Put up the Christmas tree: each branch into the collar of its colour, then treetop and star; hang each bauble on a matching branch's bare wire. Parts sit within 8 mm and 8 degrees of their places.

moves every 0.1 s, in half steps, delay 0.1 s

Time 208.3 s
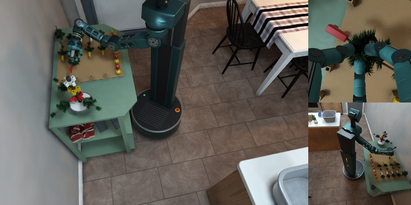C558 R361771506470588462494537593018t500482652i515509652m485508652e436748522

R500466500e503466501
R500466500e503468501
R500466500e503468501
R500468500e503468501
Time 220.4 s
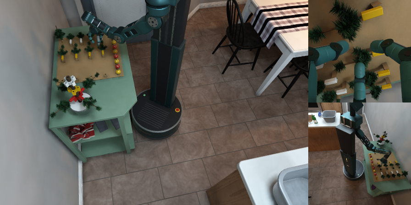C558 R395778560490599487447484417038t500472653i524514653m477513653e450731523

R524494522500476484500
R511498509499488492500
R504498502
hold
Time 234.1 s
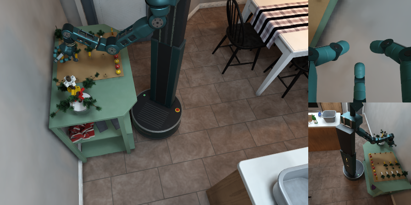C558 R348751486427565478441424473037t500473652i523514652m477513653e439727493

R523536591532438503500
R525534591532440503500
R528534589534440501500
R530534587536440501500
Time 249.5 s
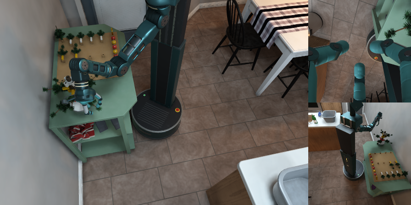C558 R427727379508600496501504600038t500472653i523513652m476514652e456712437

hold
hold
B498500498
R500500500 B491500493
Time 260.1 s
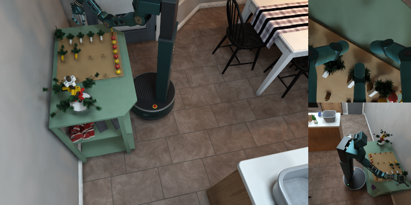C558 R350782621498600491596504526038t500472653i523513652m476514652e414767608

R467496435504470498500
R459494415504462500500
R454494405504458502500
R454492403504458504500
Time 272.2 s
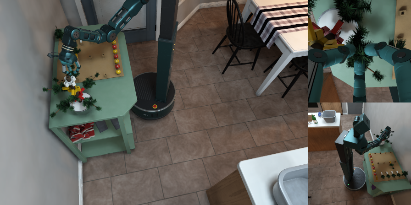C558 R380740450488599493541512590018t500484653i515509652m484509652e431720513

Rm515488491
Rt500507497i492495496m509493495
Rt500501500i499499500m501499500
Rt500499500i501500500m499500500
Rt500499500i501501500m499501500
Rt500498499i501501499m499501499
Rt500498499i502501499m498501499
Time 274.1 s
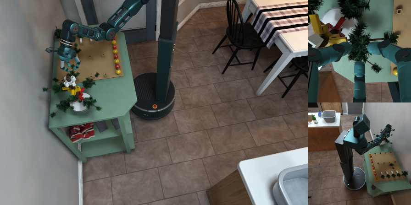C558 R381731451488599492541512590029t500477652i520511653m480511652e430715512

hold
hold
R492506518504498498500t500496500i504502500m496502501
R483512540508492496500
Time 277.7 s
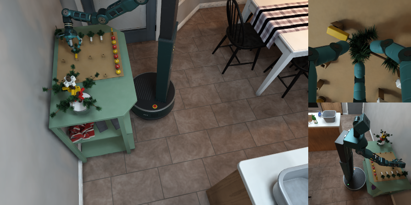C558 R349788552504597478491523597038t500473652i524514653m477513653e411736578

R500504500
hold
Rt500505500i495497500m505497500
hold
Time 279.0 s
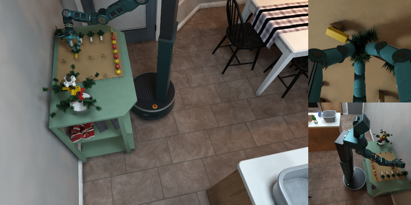C558 R349789552504597477491523597020t500483652i516509653m484509653e411736578

R500494498504500500500m518490490
R500490496506500500500
R500490496508500500500
R500488496
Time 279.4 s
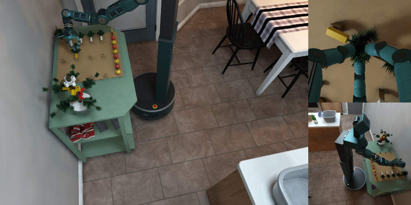C558 R349788552504598480491521597019t500483652i516509652m484509652e411736577

R500482498504500500500
R500476500
R502472500
R500470500
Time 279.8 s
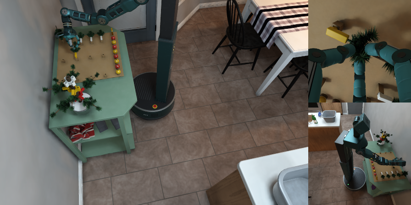C558 R349784551504598483491517598019t500483652i516509652m484509652e411736576

R500470500
R500476500
R500488500
hold
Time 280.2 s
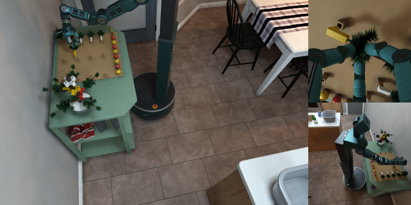C558 R349778551504598483491517598019t500483652i516509652m484509652e411735576

hold
R496498488498486508500
R492496474496472516500
R485494460494460522500
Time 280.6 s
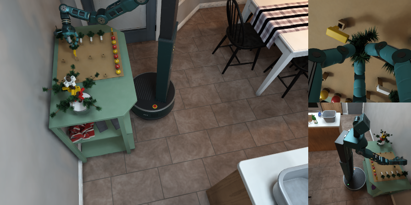C558 R349777550502598483486518597019t500483652i516509652m484509652e410734576

R483492450492448528500
R481490446493442532500
R481492444493442534500
R481490442489444536500
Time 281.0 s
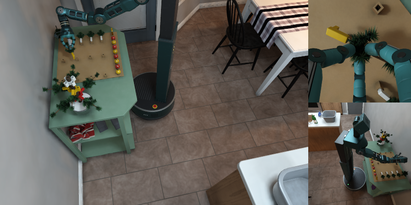C558 R345776540490597476449515585019t500483652i516509652m484509652e408730571

R483490440487444538500
R483488438483446540500
R481488436481450542500i482491490m518491490
R481488436479452544500i482491490m518491490
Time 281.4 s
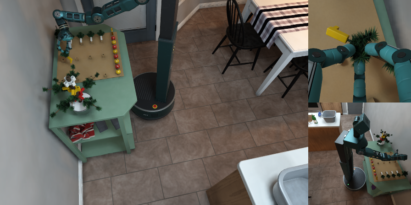C558 R341774527476588460416502555019t500483652i516509652m484509652e405725566

R483486436479454548500i482491490m518491490
R485484438479456550500i482491491m518491491
R487484442479458550500i482491491m518491491
R487480446481460552500i482491490m518491490
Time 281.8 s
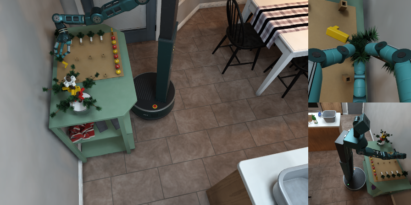C558 R337770512466570437406476525019t500483652i516509652m484509652e405723562

R489480448481462554500i482491490m518491490
R493480450483462556500i482491490m518491490
R495480454487462556500i482491490m518491490
R497478456491464558500i482491490m518491490
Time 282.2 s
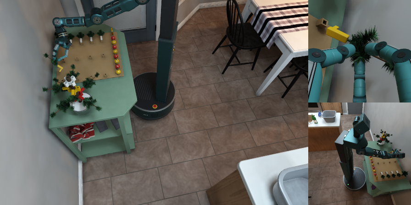C558 R334765500464545418419442504019t500483652i516509652m484509653e405723560

R499478458493464558500i482491490m518491490
R503480460497464558500i482491490m518491490
R505480460499464558500i482491490m518491490
R507482460503464558500i482492490m518491490
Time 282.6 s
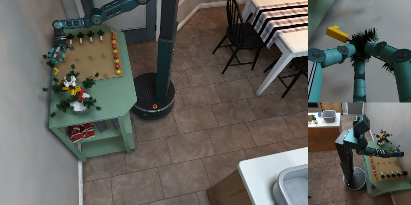C558 R335760490473526407452413489019t500483652i516509652m484509653e405721556

R509480460507464558500i482492490m518491490
R509482460509462558500i482492490m519492490
R511484460511462556500i482492490m519492490
R511482460513464556500i482492490m519492490
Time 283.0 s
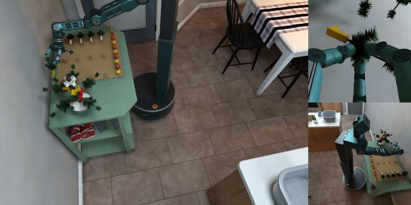C558 R337756481490522403499402478019t500483652i516509652m484509653e405718551

R511482462515464556500i482492490m519492490
R511482462517462554500i482492490m519492490
R511482462519462554500i482492490m519492490
R511484462521464554500i482492490m519492490
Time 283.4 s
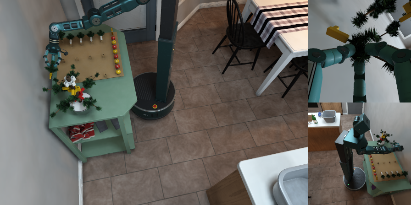C558 R340753473507532406545415474019t500483652i516509652m484509653e406713545

R509482460523464552500i482492491m519492490
R509480462525464552500i482492491m519492490
R511478462527462552500i482492490m519492490
R511476462529462550500i482492490m519492490
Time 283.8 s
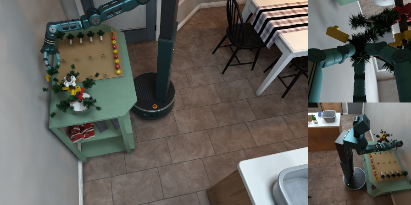C558 R343749465515553416581444480019t500483652i516509652m484509653e408709538

R511470462531464548500i481492490m519492490
R515470462531464548500i482492490m519492490
R519468462533464547500i482492491m519492490
R523464462537464545500i482492491m519492490
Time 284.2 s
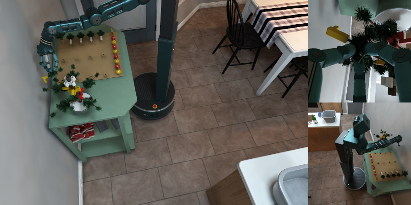C558 R345744457513575436598481498019t500483652i516509652m484509653e411702529

R529460462539464543500i481492490m519492490
R537456465543466539500i481492490m519492490
R547456467547468537500i481492490m519492490
R562456471551470533500i481492490m519492490
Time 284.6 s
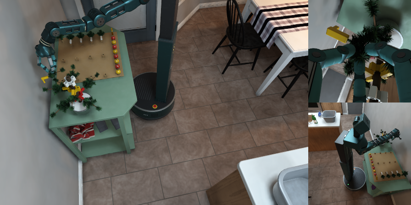C558 R351736450499593463597511524019t500483652i516509652m484509653e418695518

R576456477554474529500i481492490m519492490
R590456485554480523500i481492490m519492490
R600458492552486517500i481493490m519492490
R604462500548492513500i481493490m519492490
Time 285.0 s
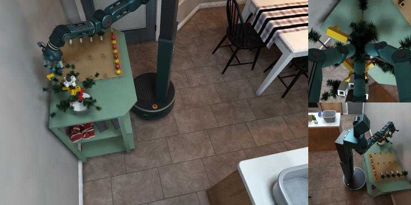C558 R367727445481598500586516548019t500483652i516509652m484509653e431689505

R608468504542498509500i481493490m519492490
R610480506534504503500i481493490m519492490
R608490502524508500500i481493490m519492490
R600514488508510494500i481493490m519492490
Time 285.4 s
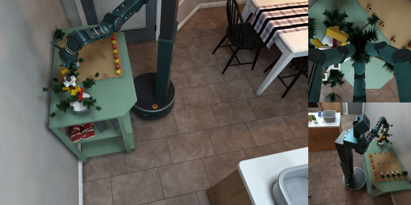C558 R390720446473592530584507554019t500483652i516509652m484509653e447687496

R586536475490512488500i481493490m519492490
R555550461470522488500i481493490m519492490
R525552454456534495500i481493490m519493490
R501540460454542501500i481493490m519493490
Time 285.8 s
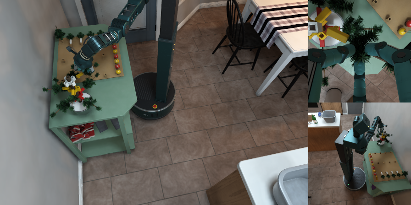C558 R408726441482595526589505545019t500483652i516509652m484509653e455693493

R491526468458542505500i481493490m519493490
R490512478468534507500i481493490m519493490
R492506486480524506500i481493490m519493490
R496502494490512504500i481493490m519493490
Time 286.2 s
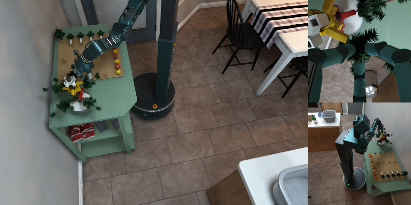C558 R407732433483599501598516514019t500483652i516509652m484509653e455700493

Ri481493490m519493490
Ri481493490m519493490
Ri481493490m519493490
R500500500i481493490m519493490
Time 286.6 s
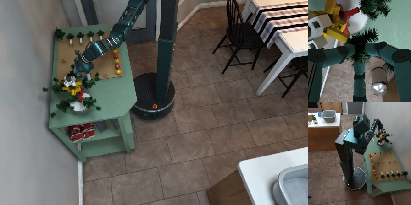C558 R407733432481598498598519508019t500483652i516509652m484509653e455701493

R500506500i481493491m519493490
R500512502500498500500i481493491m520493490
R500514502i481493491m520493490
R500514500i481493490m520493490
R500518500i481493490m520493490
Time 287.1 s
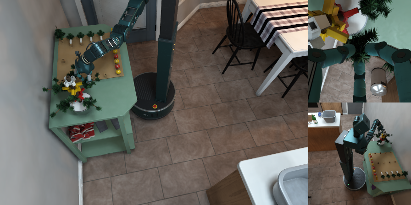C558 R407735432481598498598519509019t500483652i516509653m485509653e455703494

R502522502500500502500i481493490m520493490
R502522502500500504500i481493491m520493490
R502518500i481493491m520493490
R502512500i481493491m520493490
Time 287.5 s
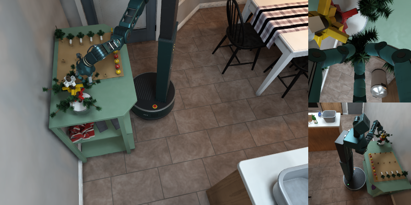C558 R407739432480598498598520509019t500483652i516509653m485509653e456707494

Ri481493490m520493490
Ri480493490m520493490
Ri480493490m520493490
Rt500508496i485495493m515495493
Rt500503499i495498498m505498498
Rt500499500i501500500m499500500
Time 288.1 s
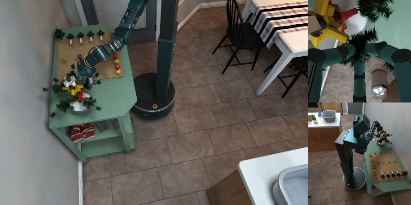C558 R407741432480598498598520509019t500483652i516509653m484509653e456708494

Rt500499500i501501500
Rt500498500i501501500m499501500
Rt500498500i502501500m498501500
Rt500497500i502501500m497502500
Rt500498500
Rt500498500i501501499
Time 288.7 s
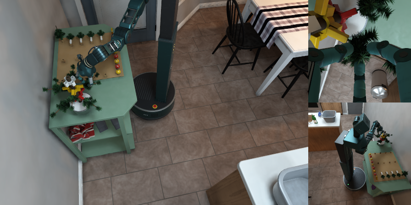C558 R407741432480598498598520509026t500480652i519511653m481511653e456708494

hold
R500498500t500499500m500500499
R502488500
R504478502t500499500
R506468502
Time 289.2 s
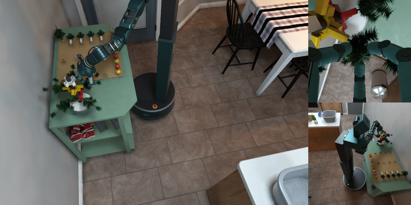C558 R407740432480598498598520509029t500478652i520512652m480512652e456707494

R508464502
R508466502
R506474502
R502486500
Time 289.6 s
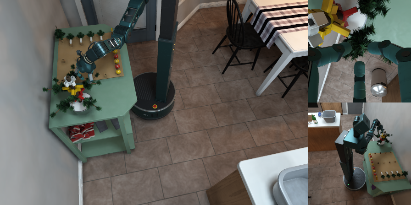C558 R409733432480598498597520509030t500477652i520512652m480512652e457704493

R500496500
hold
hold
R484498518500514498500t500496500i504502500m496502500
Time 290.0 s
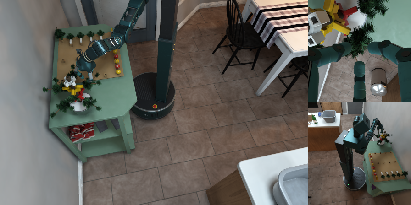C558 R409731432480598498598520509030t500477652i520512652m480512652e457703493

R467496537500528494500
R447494555500544490500
R433494571498556490500
R423494577496562492500
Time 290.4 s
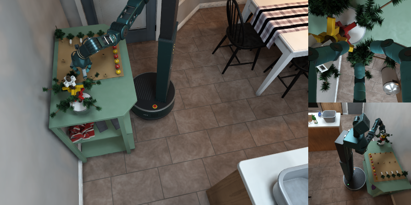C558 R401730441485599502597515484038t500473652i524514652m476514652e452699494

R421498577494564496500
R421502575490564502500
R419506573486564506500
R417510571484564508500
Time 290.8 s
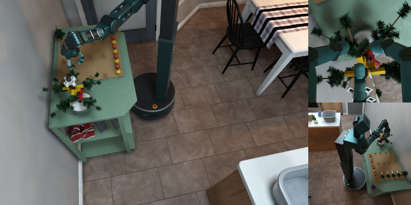C558 R383730458487599501578511439038t500473652i524514652m476514652e440693500

R415514569482562512500
R415516567478562514500
R419518565476562516500
R421518565476562516500
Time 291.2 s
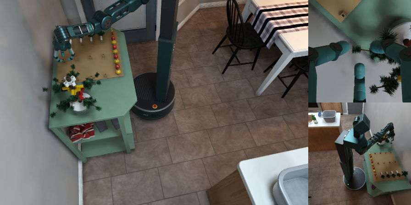C558 R364733473477597494540504409038t500473652i524514652m476514652e428692508

R423520563474560518500
R427518563474560518500
R431518563472560516500
R435514563470560514500
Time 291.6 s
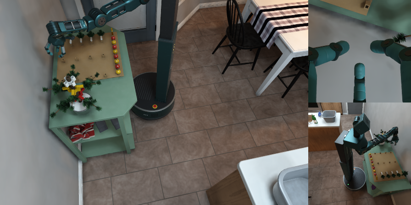C558 R348737487461592490496488401038t500473652i524514652m476514652e419694516

R439516563472560514500
R445512565472560512500
R451510565470560510500
R455512567470562510500
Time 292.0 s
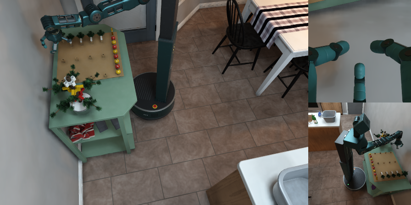C558 R334740501448585492456465418038t500473652i524514652m476514652e412694526

R459510569472562508500
R465506571472562506500
R469504571472562506500
R475504570474562504500
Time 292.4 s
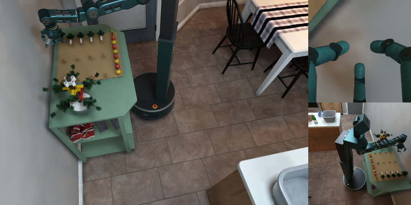C558 R326742516441581500427447456038t500473652i524514652m476514652e406695535

R479502572474562502500
R485500572474562500500
R489500574474562498500
R493498574474562496500
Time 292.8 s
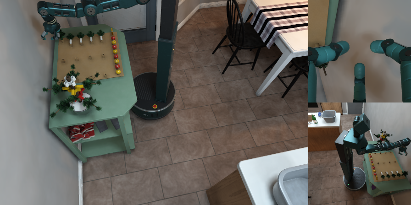C558 R321743532443581512419442504038t500473652i524514652m476514652e402696545

R495496574474562494500
R499494576474564494500
R503492576474564494500
R505494576474562492500
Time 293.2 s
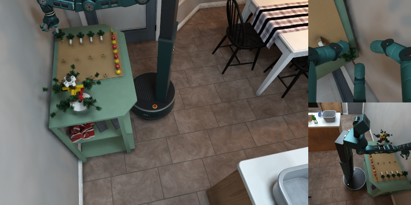C558 R321742549454587521431451553038t500473652i524514652m476514652e399696556

R507492576472562492500
R511490576472562490500
R513490574472562490500
R513488574472560490500
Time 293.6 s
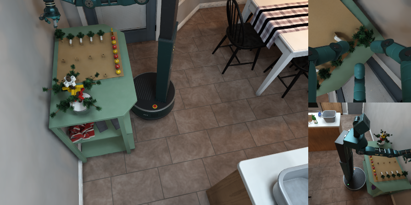C558 R324740565470593519462470587038t500473652i524514652m476514652e398698570

R515490574472560490500
R515490574470560490500
R515490572470560488500
R515490570470556488500
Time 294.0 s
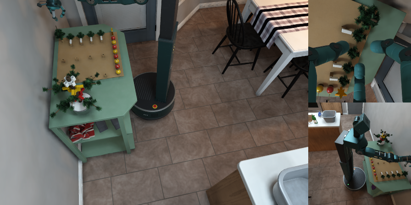C558 R327738581484598508504492600038t500473652i524514652m476514652e399701583

R515490562472550490500
R513494548478540494500
R509496532484526496500
R504498514492512498500
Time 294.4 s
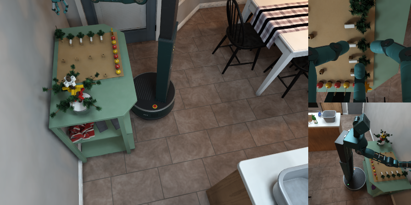C558 R330736593490599493538510592038t500473652i524514652m476514652e401704595

hold
hold
hold
hold
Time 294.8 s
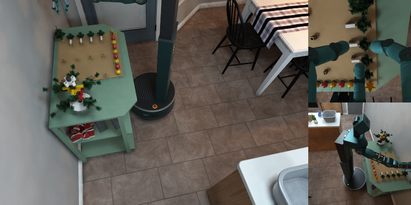C558 R331736594491599491541512591038t500473652i524514652m476514652e402705597

R500502500
R500512500e500508500
R500524500e500520500
R500536500e500532500
R500540500e500536500
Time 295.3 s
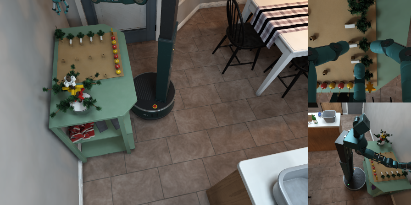C558 R331739594491599491540512591038t500473652i524514652m476514652e402707597

R500534500e498534498
R500532500e498532500
R500532500e498532500
R500534500e500534500
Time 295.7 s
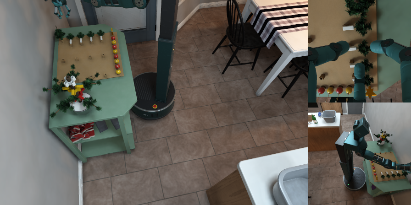C558 R330747594491599491540512591038t500473652i524514652m476514652e402715597

R500532500e500532500
R500532500e498532500
R500536500e500536500
R500534500e500534500
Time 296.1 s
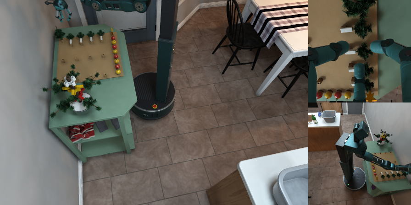C558 R330754594491599491540512591038t500473652i524514652m476514652e402722597

R500532500e500532500
R500530500e500530500
R500530500e500530500
R500530500e500532500
